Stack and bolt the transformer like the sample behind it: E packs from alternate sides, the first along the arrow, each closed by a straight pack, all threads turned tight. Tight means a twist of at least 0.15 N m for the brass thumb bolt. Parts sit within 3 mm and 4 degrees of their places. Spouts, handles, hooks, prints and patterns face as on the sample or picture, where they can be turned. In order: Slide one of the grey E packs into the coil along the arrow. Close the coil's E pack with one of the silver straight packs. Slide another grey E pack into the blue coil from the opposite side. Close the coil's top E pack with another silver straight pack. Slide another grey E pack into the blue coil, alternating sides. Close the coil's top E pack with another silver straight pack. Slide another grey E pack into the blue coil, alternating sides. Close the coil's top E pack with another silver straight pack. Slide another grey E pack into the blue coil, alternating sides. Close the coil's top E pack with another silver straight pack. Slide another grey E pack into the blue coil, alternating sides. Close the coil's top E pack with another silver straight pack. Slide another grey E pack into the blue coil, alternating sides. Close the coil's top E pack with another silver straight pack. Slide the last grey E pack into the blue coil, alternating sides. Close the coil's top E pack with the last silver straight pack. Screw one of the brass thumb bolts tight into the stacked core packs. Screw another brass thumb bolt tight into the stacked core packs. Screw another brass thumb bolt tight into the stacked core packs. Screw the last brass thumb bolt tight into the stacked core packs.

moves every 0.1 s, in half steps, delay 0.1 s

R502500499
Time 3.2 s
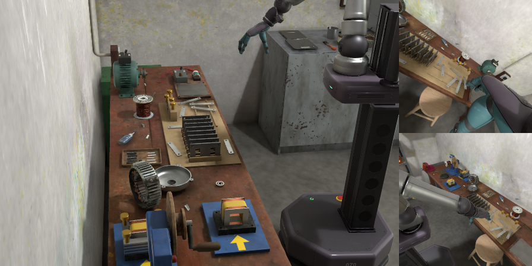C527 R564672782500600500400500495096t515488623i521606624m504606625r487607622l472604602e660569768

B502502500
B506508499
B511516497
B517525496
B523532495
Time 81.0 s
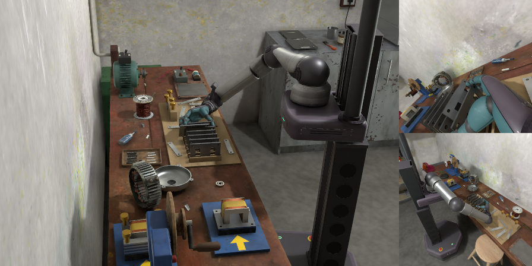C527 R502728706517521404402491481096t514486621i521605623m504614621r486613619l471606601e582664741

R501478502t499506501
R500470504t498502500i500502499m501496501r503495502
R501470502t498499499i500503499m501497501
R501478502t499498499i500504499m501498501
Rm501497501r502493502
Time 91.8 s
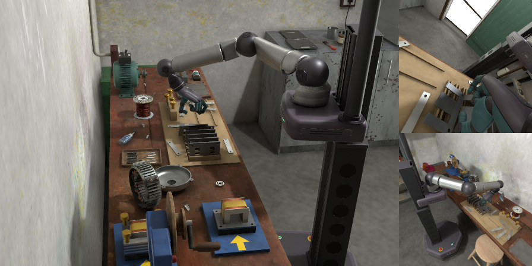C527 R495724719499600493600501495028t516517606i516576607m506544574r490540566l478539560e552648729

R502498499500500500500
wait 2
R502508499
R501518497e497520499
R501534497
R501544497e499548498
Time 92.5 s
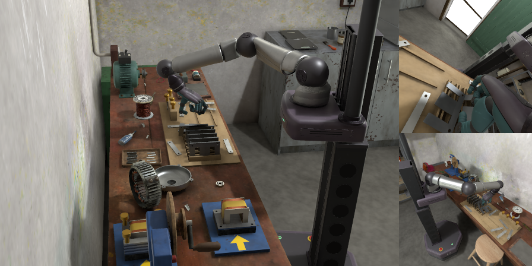C527 R495725719499600493600500495028t516517606i516576607m506544574r490540566l478539560e552649729

R504550498e499556498
R504550498502500499500e503566497
R502550499e506576493
R501546497e508592490
R504534498500502500500e508580490
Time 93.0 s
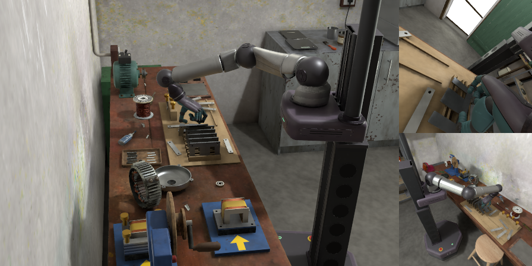C527 R495736719500600493600500495028t516517606i516576607m506544574r490540566l478539560e552661728

R504522498e507550492
R504512498e502522495
R503510497e498510496
Re501508497
R501504497
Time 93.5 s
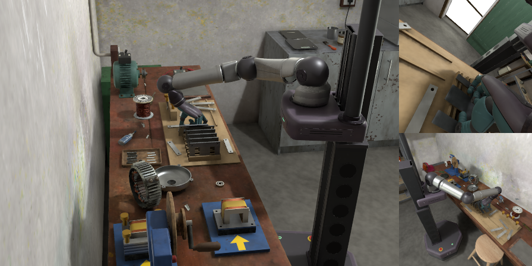C527 R496741719500600493600500494028t516517606i516576607m506544574r490540566l478539560e553672727

hold
hold
R501504497
Rt501505500i501495500
hold
hold
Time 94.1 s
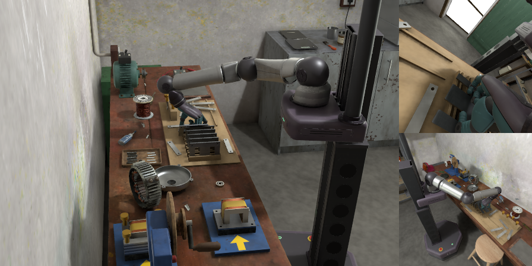C527 R496742719499600493600501494024t516519606i517574607m506544574r490540566l478539560e554673727

R504504498i500496500
Ri499500500
Rt500498500
Rt500502499i500497499m500500499r500500499l501500499
Rt500502500m500500497r500500497l501500498
Rt500503500i500496499l500500497
Ri501495499m500500497r500500497
Rt501504499m500500498r500501498l500500498
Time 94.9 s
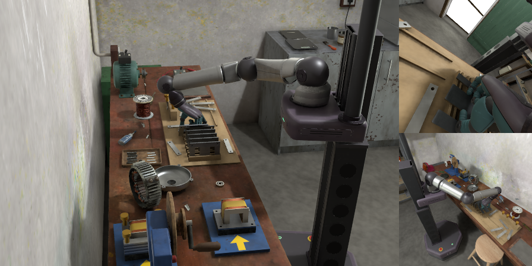C527 R496742719499600493600501494022t516521606i517571607m506544572r490540564l479539558e554673727

R502502499i501494499m500500498r500501498
R502498499t501505499m500500498r500501498l500501498
R502496499
R502494499t500506499i501492498m500500498r500500498l500501498
Rt500508498i501491497m500500498
hold
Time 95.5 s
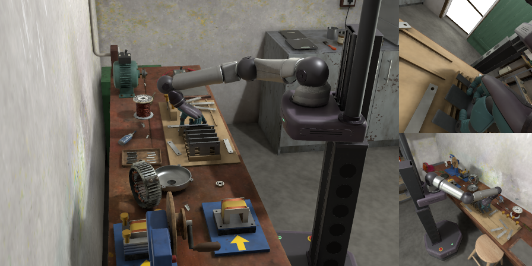C527 R496741719500600493600500494021t517521607i517571608m506544568r490541560l478541554e554673727

Rt501510497i502489496m500501498r500501498l500500499
hold
Rt501511496i502488495m500501498l500501499
hold
R501496502504498500500t500513496m500500498r499501498l501501499
R502496504506496499500
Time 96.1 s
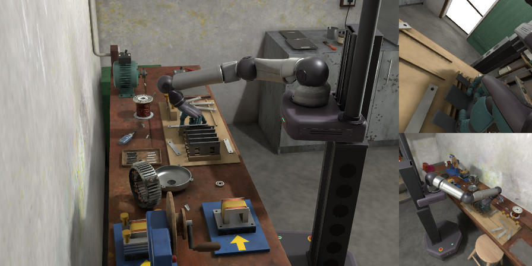C527 R496741719500600493600500494022t517521607i517571608m506545564r490542558l478542552e554672727

R500496509511492499500e489468501
R502498514513492500500e484446503
R500496515517490499500e482442499
R500496513517488499500e478454495
R498496510518486501500e487466495
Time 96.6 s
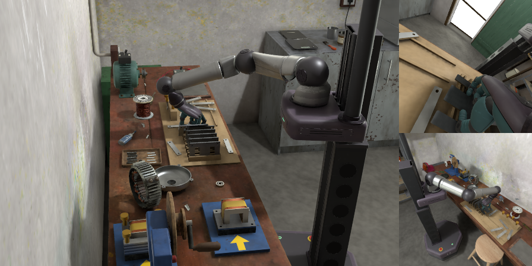C527 R496741722500600503600500500022t516521607i517571608m506545563r490543556l478542552e551665727

R500496509516488501500e487470495
R501500506513490500500e486476493
R502504504509494500500t501509497i502490497l500500499
R503504501t500503499i500497499l500500499
R503504501503498501500t500499500i500501500l500500501
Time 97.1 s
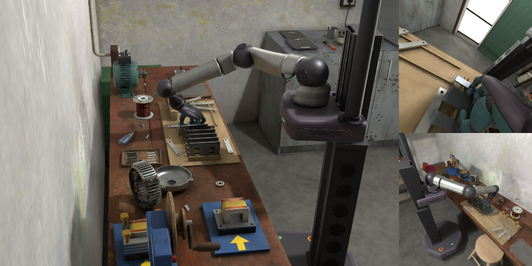C527 R495741724499599513600500508022t517521607i517571608m506545563r490543556l478542551e548659726

Rt499496500i499503500l500500501
Rt498495500i499506500
Rt499495501
Ri500503500
Rt499497501
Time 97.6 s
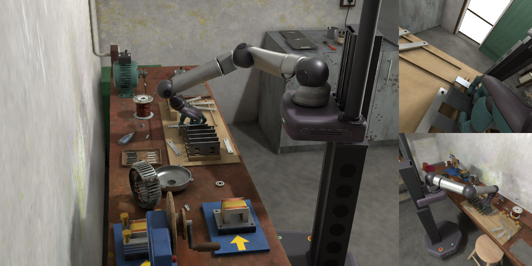C527 R495741724499599514600500509028t515517607i516575608m506545563r490543556l478542552e548658726

Rt500497500
R502498499i500502500e494488496
R502496499502500499500i500502501e490478493
R501490497512500501500e485470491
R500486496521500502500t500502500i500501500m500500501r500499501
R503486497519500502500m500499504r500499504l501498502e482468489
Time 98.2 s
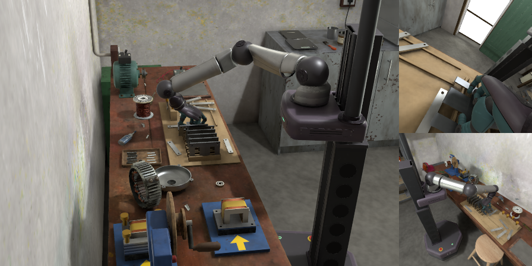C527 R495741724498598518600500509032t516514607i516577609m506545563r490543556l478542552e547655725

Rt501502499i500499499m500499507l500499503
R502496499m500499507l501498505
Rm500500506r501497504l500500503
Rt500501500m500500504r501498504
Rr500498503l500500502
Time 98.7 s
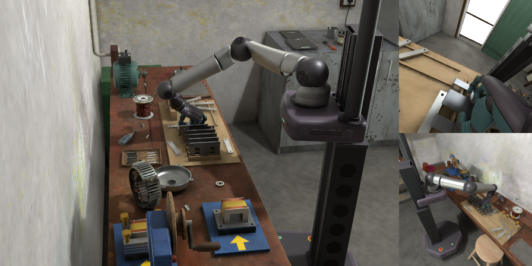C527 R495739724498597524600500509028t516517607i516577608m506543572r490540562l478540557e545651724

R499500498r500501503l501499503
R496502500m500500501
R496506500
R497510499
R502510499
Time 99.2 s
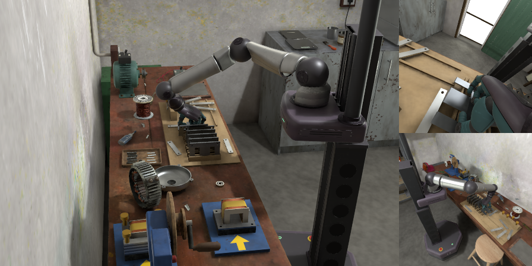C527 R494740724498597524600500509027t516518607i516577608m506543574r490540566l479539560e545651723

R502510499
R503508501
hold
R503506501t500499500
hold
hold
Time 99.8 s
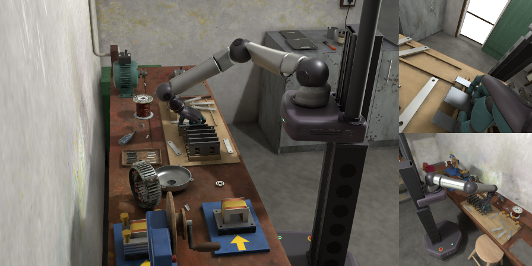C527 R494741724497597524600501509027t516518606i516577608m506543574r490540566l479539560e544652723

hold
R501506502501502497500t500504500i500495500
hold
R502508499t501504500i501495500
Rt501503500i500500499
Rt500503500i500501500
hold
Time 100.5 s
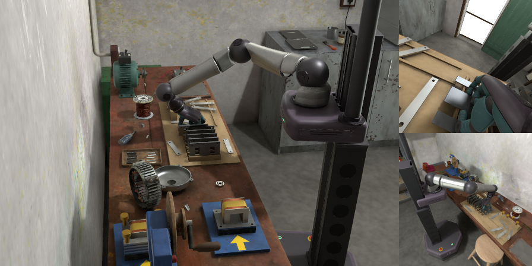C527 R494742724497597525600501508023t517521606i517574607m506543574r490540566l479539560e544652723

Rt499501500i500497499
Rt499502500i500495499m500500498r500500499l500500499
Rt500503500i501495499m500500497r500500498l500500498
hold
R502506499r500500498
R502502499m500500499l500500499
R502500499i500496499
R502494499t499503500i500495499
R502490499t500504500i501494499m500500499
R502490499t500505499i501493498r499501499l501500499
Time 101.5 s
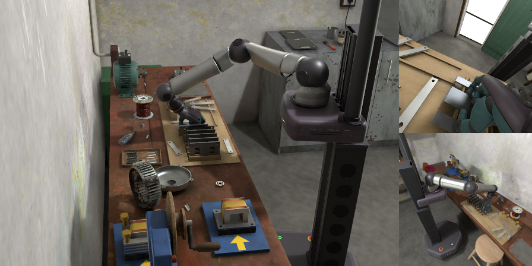C527 R494741724498597524600500508021t517522606i517572607m506543571r491540563l478539557e544652723

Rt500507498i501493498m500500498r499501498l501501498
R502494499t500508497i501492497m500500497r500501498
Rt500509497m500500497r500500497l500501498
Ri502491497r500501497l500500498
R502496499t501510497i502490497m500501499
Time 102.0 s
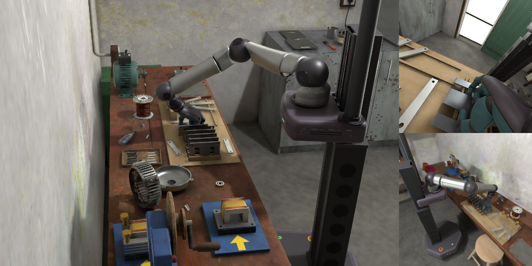C527 R494740724498597524600500508021t517522607i517571608m506544568r490541561l479540555e544652723

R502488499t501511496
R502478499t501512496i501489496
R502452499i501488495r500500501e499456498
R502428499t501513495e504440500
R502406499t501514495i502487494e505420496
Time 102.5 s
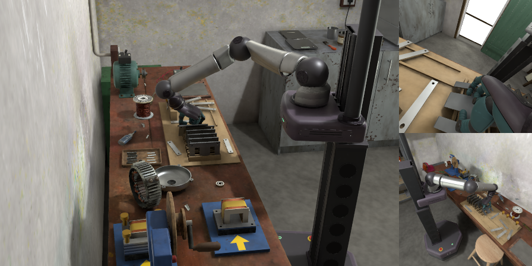C527 R494737724498597524600500508021t517522607i517571608m506544567r490542559l479540553e544649723

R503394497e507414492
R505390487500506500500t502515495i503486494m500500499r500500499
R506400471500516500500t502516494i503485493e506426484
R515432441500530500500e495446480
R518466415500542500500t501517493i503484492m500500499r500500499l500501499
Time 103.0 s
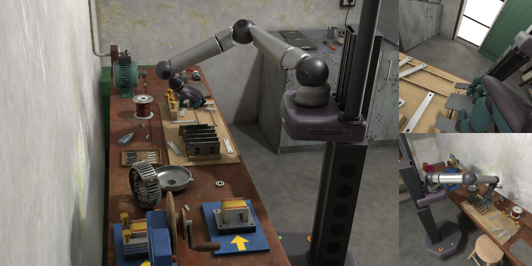C527 R495715723499597524600500505021t518522607i517571608m506545566r490542559l479540553e546631721

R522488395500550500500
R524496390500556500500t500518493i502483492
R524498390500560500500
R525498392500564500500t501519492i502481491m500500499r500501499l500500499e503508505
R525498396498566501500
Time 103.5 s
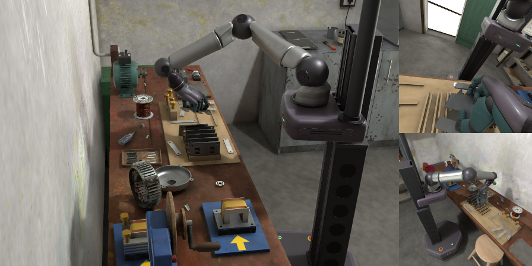C527 R500711701508597524595500468021t517522607i517571609m506545565r490542558l478541552e545626719

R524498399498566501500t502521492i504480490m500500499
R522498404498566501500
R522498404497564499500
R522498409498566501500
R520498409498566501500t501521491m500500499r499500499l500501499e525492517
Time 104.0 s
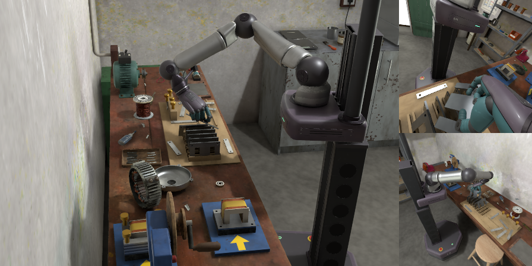C527 R505711679518597517568500426021t517522607i517571609m506545564r490543557l478541552e548626721

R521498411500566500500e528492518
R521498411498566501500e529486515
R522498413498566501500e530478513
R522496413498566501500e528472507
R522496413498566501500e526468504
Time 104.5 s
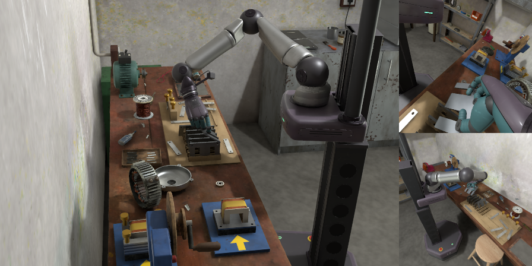C527 R510711659524597507524501403021t517522607i517571609m506545563r489543556l478542551e554622724

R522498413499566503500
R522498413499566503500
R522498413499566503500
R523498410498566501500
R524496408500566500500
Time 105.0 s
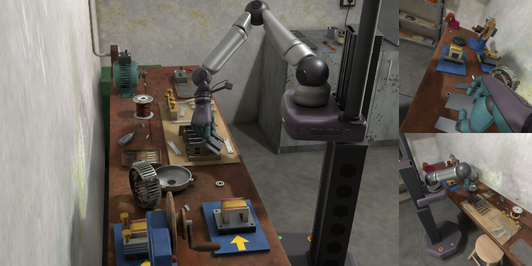C527 R515711639524597494474501403021t517522607i517571609m506545563r489543556l478542551e557613722

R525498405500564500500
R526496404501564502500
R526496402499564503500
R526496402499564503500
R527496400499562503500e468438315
